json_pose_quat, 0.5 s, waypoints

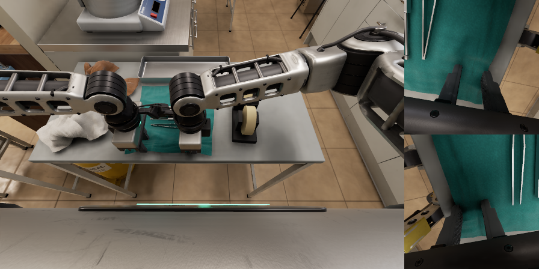R 305 26 813, 0 0 -100, 100 0 0, 28. L 308 168 813, 0 -1 -100, -100 0 0, 29. Base. Head 0 62. Camera 103 0 1252, 47 0 -88, 0 -100 0
{"right": {"position": [0.305, 0.026, 0.813], "rotation": [0.001, 0.708, 0.706, -0.001], "gripper": 0.028}, "left": {"position": [0.308, 0.168, 0.813], "rotation": [0.002, 0.708, -0.706, 0.002], "gripper": 0.029}, "base": [0.000, 0.000, 0.000], "head": [0.002, 1.083]}

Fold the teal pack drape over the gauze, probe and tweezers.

{"right": {"position": [0.311, 0.025, 0.811], "rotation": [-0.001, 0.707, 0.707, -0.001], "gripper": 0.011}, "left": {"position": [0.314, 0.169, 0.811], "gripper": 0.011}, "head": [0.005, 1.081]}
